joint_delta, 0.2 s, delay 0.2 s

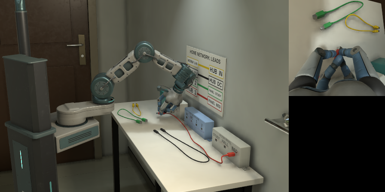R joints 24 24 43 86 -56 69 -5, 523 -205 42, -7 53 -85, 99 12 0, 10, tips 0 -15 157, 22 0 158, 0 14 162, 12 0 137. Torso joints 539. Base. Camera -942 -1349 666, 72 63 -28, 66 -75 0

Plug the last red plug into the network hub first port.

R505518485527502478517490t500507496i500500501m500486494r500500500 B500500500
